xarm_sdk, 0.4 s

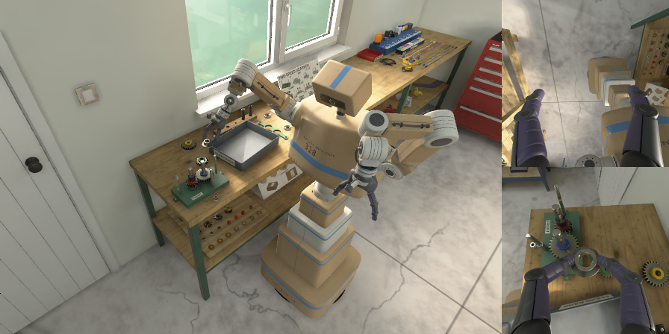R 337 -520 196, 63 -9 -77, -14 -99 0, 28, tips 0 -22 145, 0 22 146. L 329 281 366, 0 0 -100, 0 -100 0, 126, tips 0 75 146, 0 -74 147. Base. Camera 1066 547 1151, -52 -54 -66, -72 69 0
right.set_servo_cartesian([337.3, -520.5, 196.1, 179.9, -39.9, -7.9])
right.set_gripper_position(188)
right.move_thumb(0.0, -22.3, 145.3)
right.move_index(0.0, 22.2, 145.8)
left.set_servo_cartesian([328.7, 281.1, 366.3, -180.0, 0.1, 0.0])
left.set_gripper_position(850)
left.move_thumb(0.0, 74.6, 146.0)
left.move_index(0.0, -74.1, 146.5)
base.move(0.0, 0.0, 0.0)

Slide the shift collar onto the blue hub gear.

right.set_servo_cartesian([366.9, -499.8, 196.9, 179.9, -40.1, -1.4])
right.set_gripper_position(87)
right.move_thumb(0.0, -7.3, 140.2)
right.move_index(0.0, 0.0, 137.7)
left.set_servo_cartesian([328.6, 281.1, 366.3, -180.1, 0.2, 0.0])
base.move(0.1, 0.0, 0.0)
